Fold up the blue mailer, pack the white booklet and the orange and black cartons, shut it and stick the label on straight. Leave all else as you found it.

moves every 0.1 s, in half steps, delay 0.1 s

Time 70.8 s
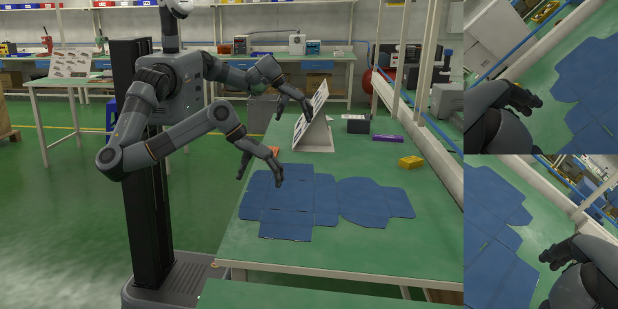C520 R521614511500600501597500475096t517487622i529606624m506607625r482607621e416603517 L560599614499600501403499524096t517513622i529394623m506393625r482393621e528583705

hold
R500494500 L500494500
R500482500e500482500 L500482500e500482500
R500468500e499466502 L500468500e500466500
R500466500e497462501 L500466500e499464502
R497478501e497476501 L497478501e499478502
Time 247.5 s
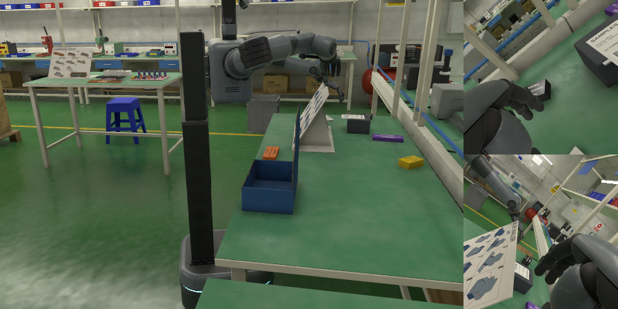C520 R601568653516593534539463584052t517512623i527581625m506581625r484581621e521531554 L640630801501600500401501512088t516506623i528401625m506401625r483401621e529558802

L477556531498464499500
L482558522500472500500
L488556514500480500500
L494554508
L499546502501496498500
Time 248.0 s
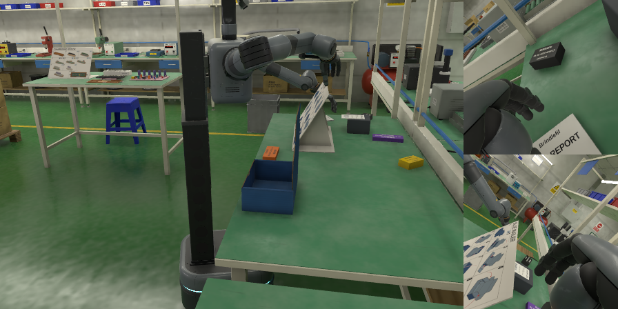C520 R600568654516593534539463584052t517512623i527581625m506581625r484581621e521531554 L635645808501600500401501483088t516506623i528401625m506401625r483401621e526565802

L500528500
L499510502500500500500
L500500500
hold
hold
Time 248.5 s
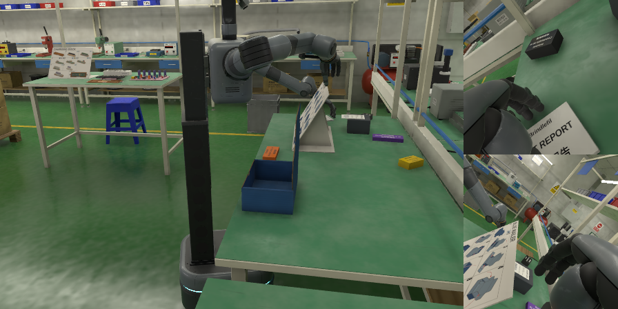C520 R600568654516593534539463584052t517512623i527581625m506581625r484581621e521531554 L634652808501600500402501481088t516506623i528401625m506401625r483401621e527569800

hold
hold
hold
L498498499
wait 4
L500502500
L500504500
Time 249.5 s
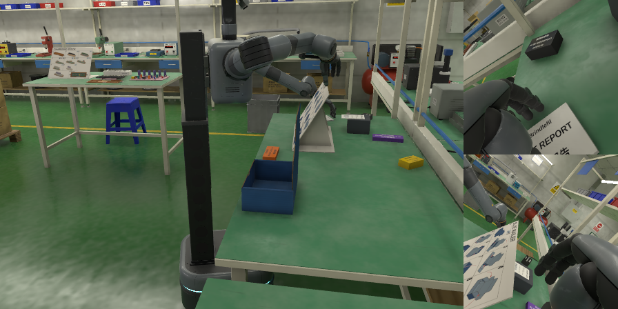C520 R600568654516593534539463584052t517512623i527581625m506581625r484581621e521531554 L634652808501600500402501481088t516506623i528401625m506401625r483401621e527569800

L500504500
L500504500
hold
L500502500
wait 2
Lt501500501
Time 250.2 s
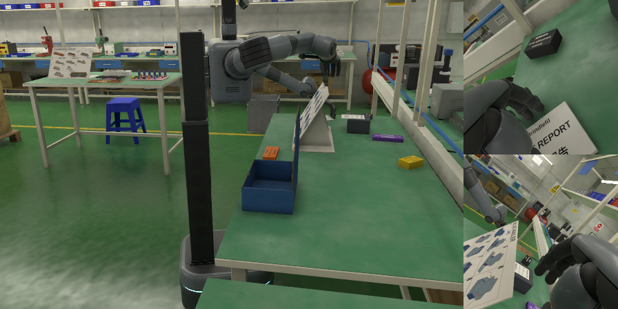C520 R600568654516593534539463584052t517512623i527581625m506581625r484581621e521531554 L634653808501600500402501482088t516506623i528401625m506401625r483401621e527570800

L500502500
hold
L500504500
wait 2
L500496500499500502500t501499500i500503500m500503500r500502500
L500492500t500497500i499506500m500505500r500504500
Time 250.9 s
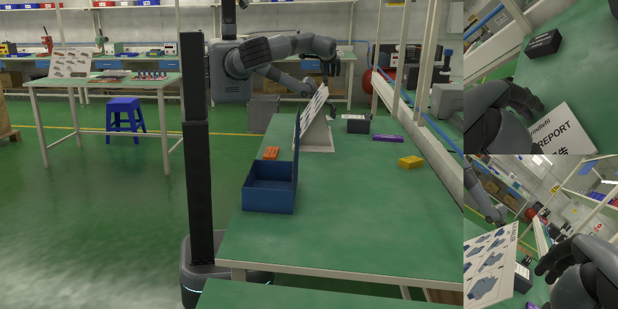C520 R600568653516593534539463584052t517512623i527581625m506581625r484581621e521531554 L634653808501600500402501482088t517506624i528401625m506401625r483401621e527569800

Lt500497499m500505500
Lt500497499i499505500m500505500r500504500
Lt500497500i499506500m500505500r500504500
Lt500495500m500505500r500504500
Lt500494500i499505500m500505500r500504500
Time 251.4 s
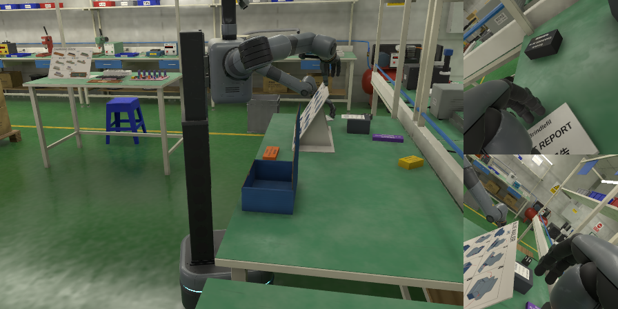C520 R600568654516593534539463584052t517512623i527581625m506581625r484581621e521531554 L634652808500600500402500481074t517501624i527411625m506409624r483407621e527569800

Li499505500m500505500r500504500
Lt500499500i499505500m500505500r500504500
Lt500501500i500499500m500501500r500504500
Lt500493500i500502500r501507500
Lt500491500i500502500
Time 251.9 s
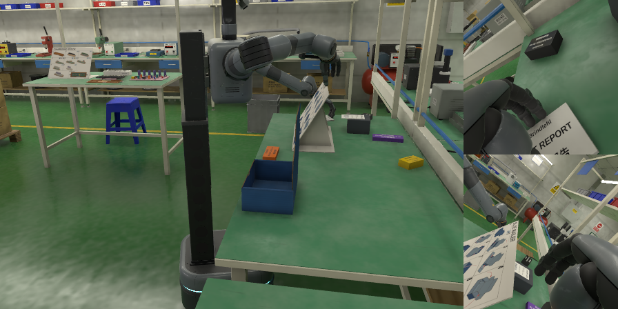C520 R600568654516593534539463584052t517512623i527581625m506581625r484581621e521531554 L635652808500600500402500482067t517497623i527414625m506414625r484415621e527569800

Li500504500m500501500r500505500
Lt500493500i500505500m500504500r500504500
Lt500492500i500505500
Lt500491500i500505500m500505500r500503500
Lt500491500i500505500m500505500r500503500
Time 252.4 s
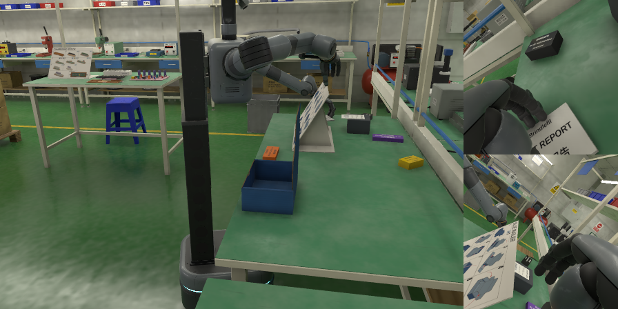C520 R600568653516593534539463584052t517512623i527581625m506581625r484581621e521531554 L635651808500600500402500482055t517489623i527419625m506416625r485421621e527569800

Lt501492500i500506500
Lt501491499
Lt501489499i500507499m500505499
Lt501488499
Lt501487499i499508499
hold
L498502499
hold
L499498502
hold
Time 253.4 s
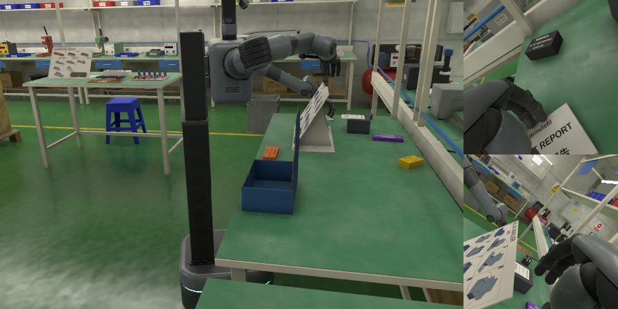C520 R600568654516593534539463584052t517512623i527581625m506581625r484581621e521531554 L634651808500600500402500481054t516489623i527419625m506416625r485423621e527569800

L500496500
hold
L500498500
hold
L500496500
L500476500
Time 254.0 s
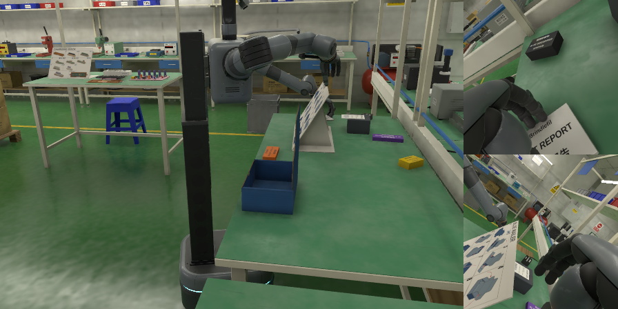C520 R600568654516593534539463584052t517512623i527581625m506581625r484581621e521531554 L634651808500600500402500482054t516489624i527419625m506416625r485423621e527568800

L500452500
L500426500
L499408497502502501500
L499396497
L498392499499502502500
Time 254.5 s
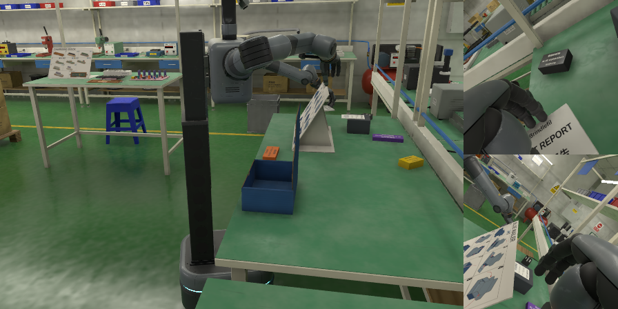C520 R600568654516593534539463584052t517512623i527581625m506581625r484581621e521531554 L634630808500600501402500482054t516489624i527420625m506416625r485423621e523558804

L495392502499504502500
L492390503
L489392503500502500500
L487392503500502500500e486446502
L487392503
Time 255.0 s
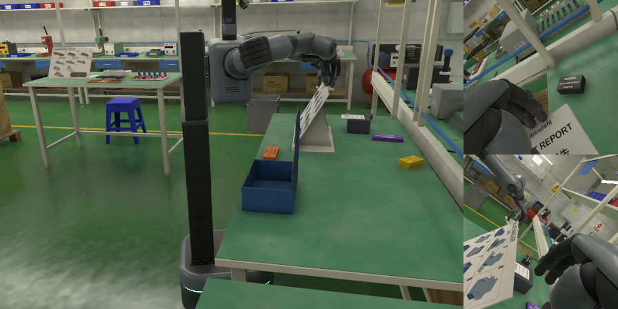C520 R600568654516593534539463584052t517512623i527581625m506581625r484581621e521531554 L632601809500600500401500484054t516489624i527420625m506416625r485423621e518543806

L487390503500502500500
L487390503500504500500
L487392504
L487394503499502502500
L485402494499502502500
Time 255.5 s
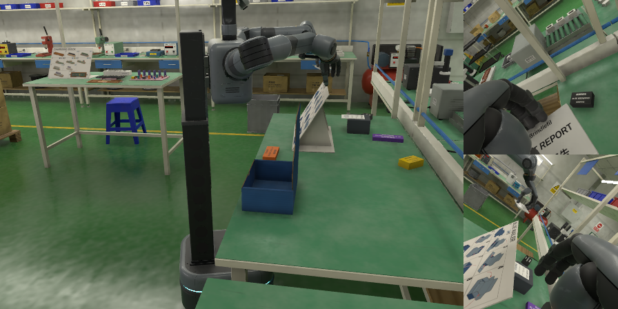C520 R600568654516593534539463584052t517512623i527581625m506581625r484581621e521531554 L629571810500600500401500487054t516489624i527420625m506416625r485423621e515534805

L478430468500502500500
L470458440500502500500
L461480417500504500500
L457494404
L457502399499502502500
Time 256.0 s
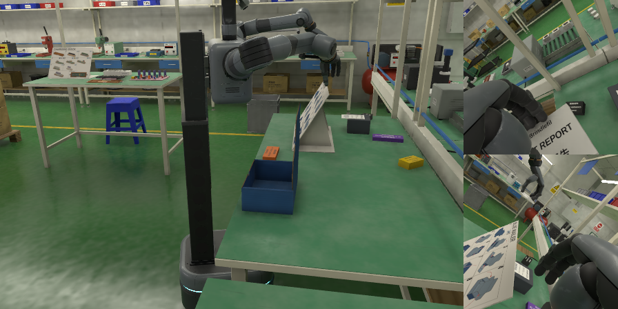C520 R600568654516593534539463584052t517512623i527581625m506581625r484581621e521531554 L622560796500600500401500489054t516489624i527420625m506416625r485423621e510528804

L458502398499502502500
L457502399499502502500
L460502407499502502500
L476500443500502500500
L492500480
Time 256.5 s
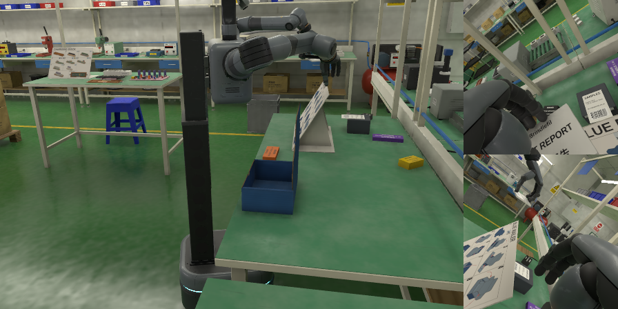C520 R600568653516593534539463584052t517512623i527581625m506581625r484581621e521531554 L610561769500600501400500490054t516489624i527420625m506416625r485423621e502522803

hold
hold
hold
hold
B497500505
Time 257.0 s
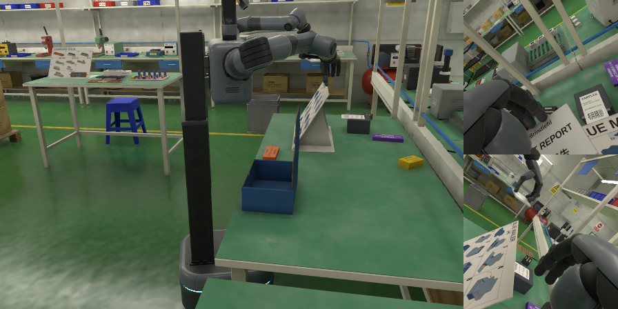C520 R600568654516593534539463584052t517512623i527581625m506581625r484581621e521531554 L610561769500600500400500491054t516489624i527420625m506416625r485423621e502522803

B492500514
B486500525
B481499535
R494496504 L492496503 B475499543
R496498503 B470499550
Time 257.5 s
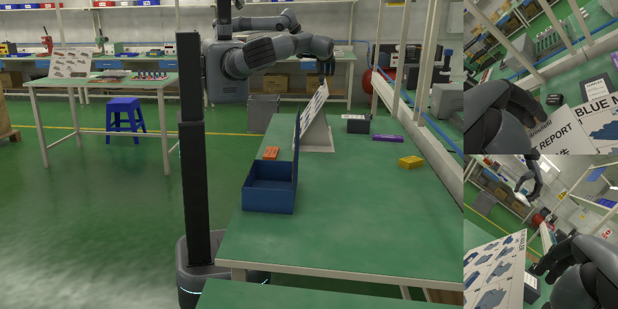C520 R594568664512593535530463588052t517512623i527581625m506581625r484581621e526531557 L592561780500600500402500481054t516489624i527420625m506416625r485423621e481522802

L496498500 B466498557
B463498565
B459497570
B457497573
L496498500 B455497577
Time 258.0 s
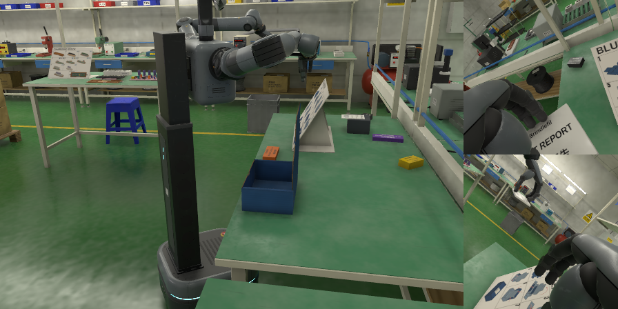C520 R574568687503593537508463592052t517512623i527581625m506581625r484581621e534531566 L543561798500600500410500457054t516489624i527420625m506416625r485423621e430522792

R498498499 B453496579
B453496580
B453496579
B454497576
B456497574
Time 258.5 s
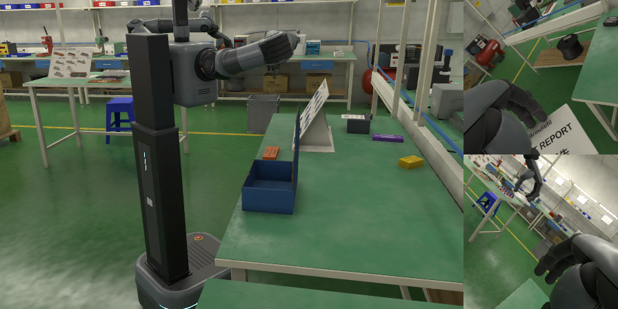C520 R542568706492593536480463591052t517512623i527581625m506581625r484581621e540530579 L479561803500600500427500432054t516489624i527420625m506416625r485423621e373522763

B458497572
Lt501484498i499510499m500508499r500501500 B461497568
L503500499t501489498i499508499m500508499r501506500 B465497560
L502500501t499503501i500500501m500501501r500503500 B502500497
Lt499502502i500502501m500503501r501506500
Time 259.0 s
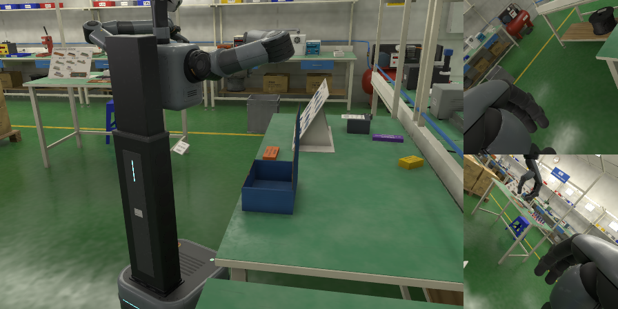C520 R515567713485593534459463583052t517513623i527581625m506581625r484581621e544530591 L431559793501600501444501417026t518472622i526432624m506426624r485427621e339522732

L520508515t499502502i500502501m500503501r501506500
Li500505500m500505500
L498496495t500496500i500505500m500505500r501506500
Lt500495500i500505500m500505500r501506500
Li500505500m500505500r501506500
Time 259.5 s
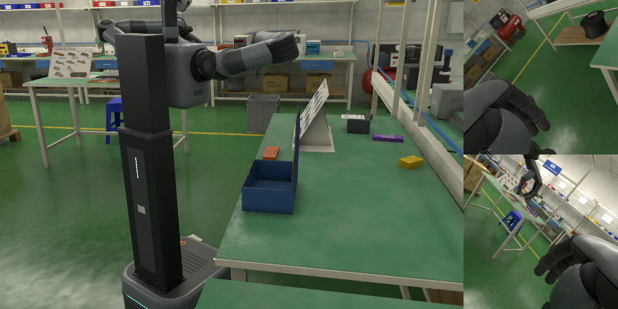C520 R527569714486593534466463586052t517513623i527581625m506581625r484581621e542530586 L450561800499600500438499421023t517472624i525435625m506431625r486435621e349522743

Lt500496500i500505500m500505500r501506499
L514506507t500495500i500505500m500505500r501506499
Lt500495500i500505500m500505500r501506500
Lt500495500i499506500m500505500 B500500500
Lt500495500i499506500m500505500r500505500
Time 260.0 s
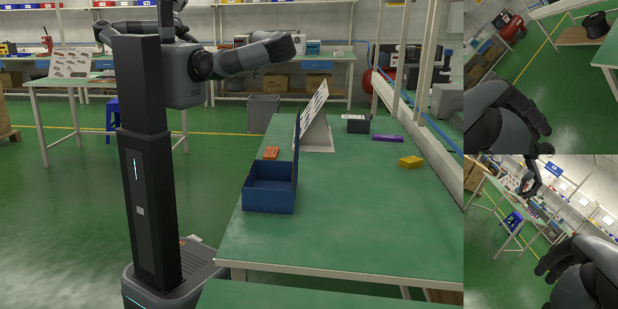C520 R525569713486593535466463586052t517513623i527581625m506581625r484581621e542530587 L447561799499600500439499421007t517465624i524444625m506439625r487445621e348522742

Lt500495500i500505500m500505500
Lt500495500m500505500
Lt500496500m500505500
Lt500498500m500503500r500501500
Lt501492497i500505498m500502499 B501500503
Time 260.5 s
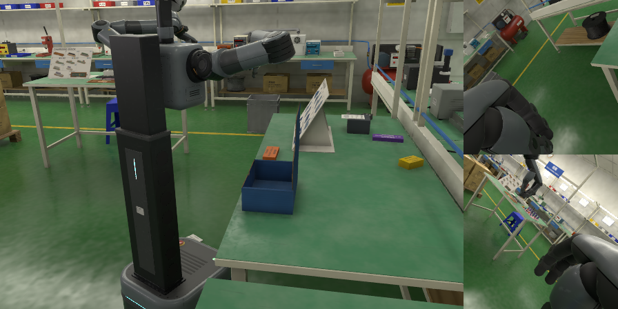C520 R524568712486593535465463586052t517513623i527581625m506581625r484581621e542530587 L446561798500600500439500421000t517460624i524447625m506446625r487448621e348522741

Lt501489496i499507497m500502498 B501500509
Lt502486494i499509496m500503498 B502500518
Lt501493498i500505498m500501500 B504500526
Lt501497499i500503499m500500501 B506500534
R500500504 L499502502 B507500542
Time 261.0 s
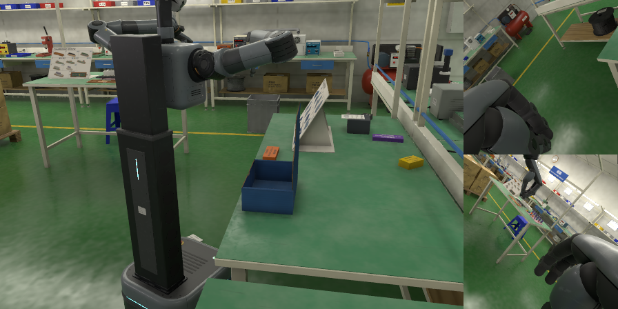C520 R521568718484593534461463584052t517513623i527581625m506581625r484581621e545530592 L438560799500600500443500418000t516457623i524448625m506447624r487449621e344522738

L497500501t501497499i500503499 B507500549
L496500500 B508500555
R496500498 B509501561
B510501566
B511501572
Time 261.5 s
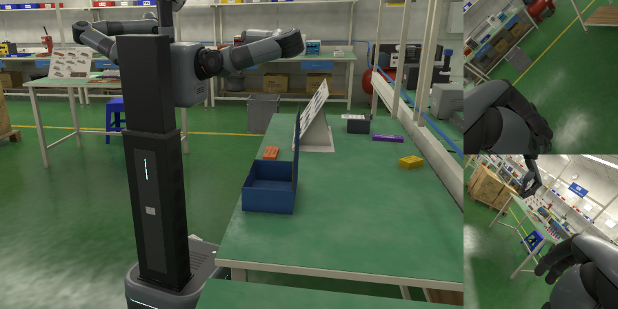C520 R505568741477593530443463573052t517513623i527581625m506581625r484581621e557530626 L406560802500600500463500407000t516458623i524447625m506447625r487449621e328521720

R499500502 L499500502 B512501575
Lt501497499 B513501579
L498500499i500503499 B513501582
B513501585
B513501585
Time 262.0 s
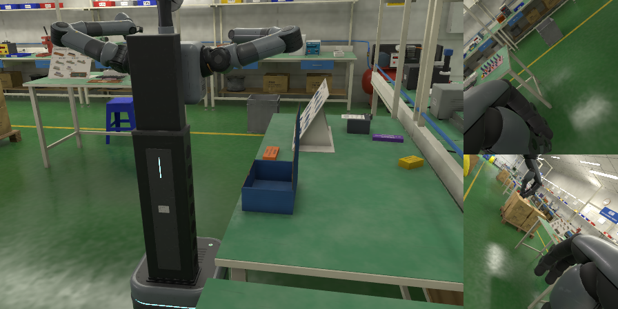C520 R481568763470593523426463556052t517513623i527581625m506581625r484581621e561529660 L370561796500600500488500401000t516458623i524447625m506447625r487449621e316521699

B513501585
B513501585
B513501584
B513501581
B512501578
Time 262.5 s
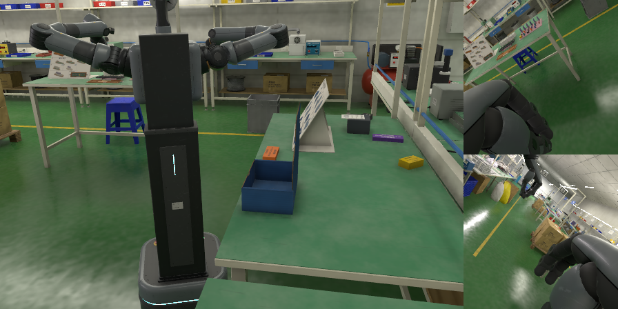C520 R446568779465593512412463530052t517513623i527581625m506581625r484581621e554529706 L330561776500600500519500402000t516458623i524447625m506447625r487449621e309521667

B511501574
B511501570
B511501564
B509501558
B508501551
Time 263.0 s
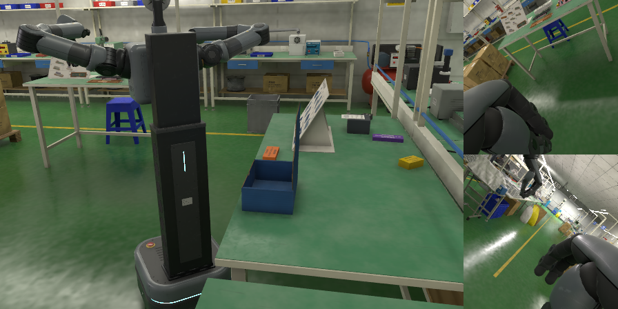C520 R410568784463593502407463504052t517513623i527581625m506581625r484581621e532529748 L300561748500600500546500411000t516458623i524447625m506447625r487449621e312521635

B507501545
L503498499 B506501538
R502500501 Lt500497499 B505501530
B504501521
L501500503 B502500514
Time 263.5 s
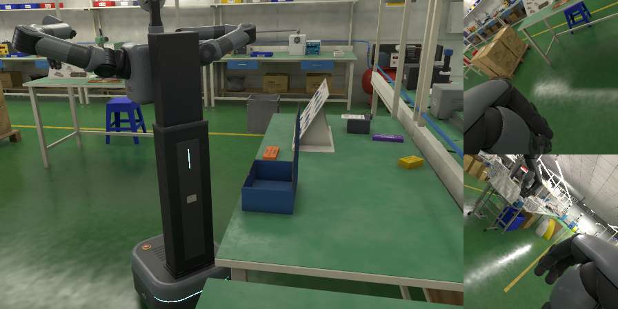C520 R394568782463593497408463492052t517513623i527581625m506581625r484581621e519529764 L289561732500600500558500418000t516458623i524447625m506447625r487449621e316521622

R504500500 L503500504
R504498500
hold
hold
hold
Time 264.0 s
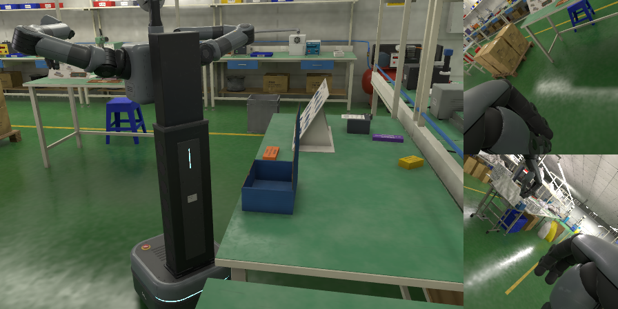C520 R393568782463593497408463491052t517513623i527581625m506581625r484581621e519530765 L289561731500600500559500419000t516458623i524447625m506447625r487449621e316522621

hold
hold
hold
R502500501 Lt501497499
R504502509
R510508525504504502500
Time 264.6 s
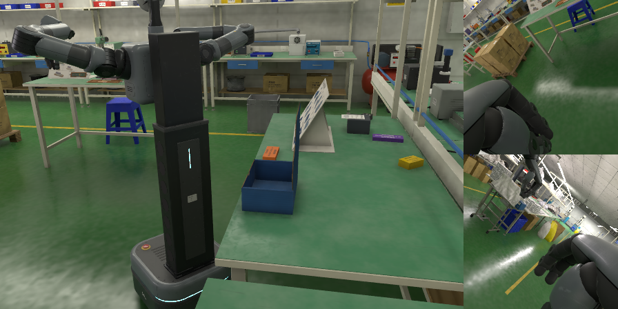C520 R394568783463593497408463491052t517513623i527581625m506581625r484581621e519530765 L289561732500600500559500419000t516458623i524447625m506447625r487449621e316522621

R519516546505506503500
R531526567508508502500e514552498
R543542583509512500500e519570494
R555562591510514498500e519584489
R565584592509514496500e516592481
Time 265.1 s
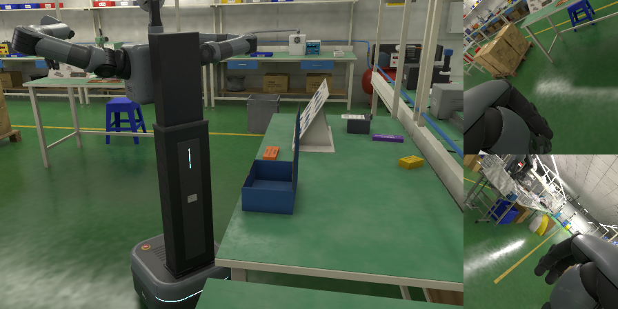C520 R401576799462592505408462496052t517513623i527581625m506581625r484581621e522542764 L289561732500600500559500419000t516458623i524447625m506447625r487449621e316522621

R572606587507514490500e512596477
R576630575505514487500e507602470
R579652556502512483500e499606462
R576668532499510479500e494604454
R569676506498506477500e485600450
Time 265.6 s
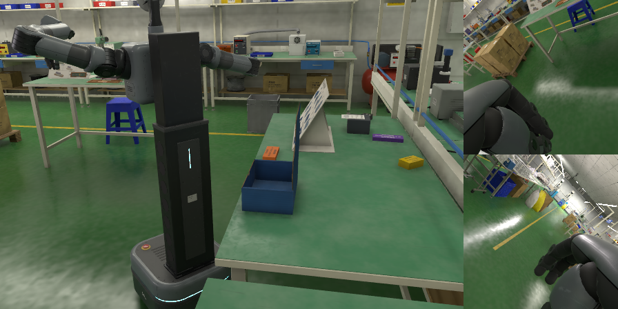C520 R424615819475596512404474506052t517513623i527581625m506581625r484581621e524575754 L289561732500600500559500419000t516458623i524447625m506447625r487449621e316522621

R557674480495500475500e478596446
R543666459492496476500e474586446
R530648446490494479500e470574449
R519628440491492482500e470560453
R510604440492490485500e471548460
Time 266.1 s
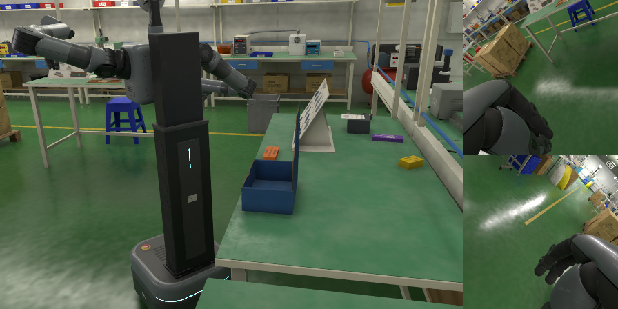C520 R435654809492600505400492504052t517513623i527581625m506581625r484581621e519594742 L289561732500600500559500419000t516458623i524447625m506447625r487449621e316522621

R504578448493492487500e476536468
R501552462495494493500e482526477
R499526479497496496500e490514488
R499510493
hold
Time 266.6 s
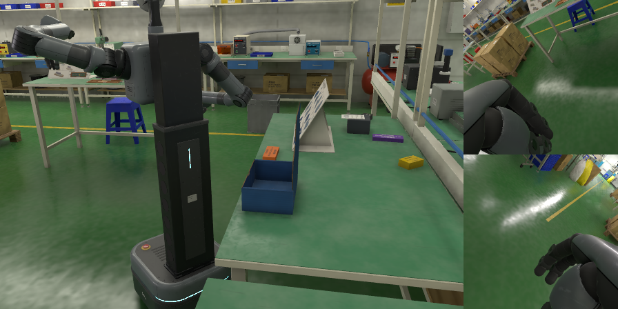C520 R436670799500600500400500498052t517513623i527581625m506581625r484581621e513603735 L289561732500600500559500419000t516458623i524447625m506447625r487449621e316522621

hold
R500498500
hold
hold
R502498501
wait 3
L500502500
R500506500e499506502 L500506500e500506500
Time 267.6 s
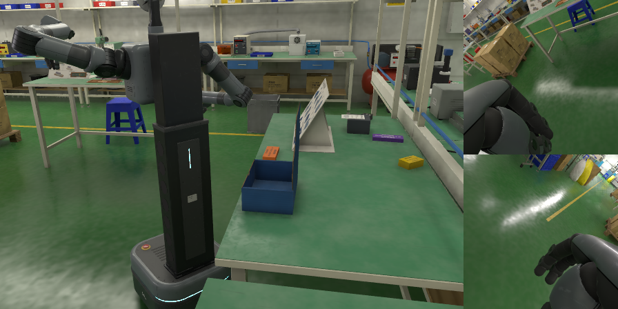C520 R436670799500600500400500498052t517513623i527581625m506581625r484581621e513602735 L289561732500600500559500419000t516458623i524447625m506447625r487449621e316522621

R500514500e499514502 L500514500e500514500
R500520500e500522500 L500520500e500522500
R500526500e500528500 L500526500e500528500
R500532500e500534500 L500532500e500534500
R500538500e500538500 L500538500e500538500
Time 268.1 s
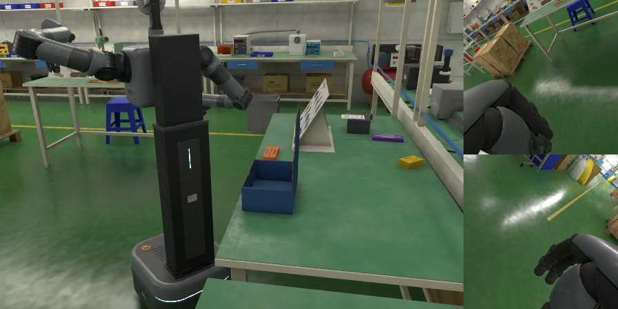C520 R436674799500600500400500498052t517513623i527581625m506581625r484581621e513607735 L289565732500600500559500419000t516458623i524447625m506447625r487449621e316526621

R500544500e499542502 L500544500e500540500
R500550500e497544501 L500550500e501542498
R500550500e497544501 L500548500e501542498
R498544499e497542501 L500546500e500542500
R498540499e500542500 L500540500e500540500
